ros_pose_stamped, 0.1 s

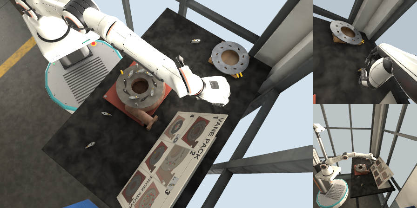R 785 433 18, 4 6 -100, 37 93 7, 9, tips 24 45 155, 25 88 157, 9 62 105, -14 57 94, -30 55 85. Base. Camera 940 62 881, -27 17 -95, 54 84 0
pose: {position: {x: 0.7847, y: 0.4332, z: 0.0177}, orientation: {x: 0.187, y: 0.982, z: 0.035, w: 0.011}}
gripper: {position: 0.0091}
thumb: {thumb_x: 0.0244, thumb_y: 0.0446, thumb_z: 0.1552}
index: {index_x: 0.0251, index_y: 0.0884, index_z: 0.1568}
middle: {middle_x: 0.0089, middle_y: 0.0615, middle_z: 0.1052}
ring: {ring_x: -0.0139, ring_y: 0.0573, ring_z: 0.0936}
little: {little_x: -0.0303, little_y: 0.0554, little_z: 0.0847}
base: {forward: 0.0000, left: 0.0000, turn_left: 0.000}

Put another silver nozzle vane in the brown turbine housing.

pose: {position: {x: 0.7850, y: 0.4352, z: 0.0067}, orientation: {x: 0.188, y: 0.981, z: 0.036, w: 0.012}}
gripper: {position: 0.0092}
thumb: {thumb_x: 0.0243, thumb_y: 0.0438, thumb_z: 0.1551}
index: {index_x: 0.0250, index_y: 0.0883, index_z: 0.1567}
middle: {middle_x: 0.0088, middle_y: 0.0616, middle_z: 0.1053}
ring: {ring_x: -0.0140, ring_y: 0.0580, ring_z: 0.0930}
little: {little_x: -0.0296, little_y: 0.0557, little_z: 0.0841}
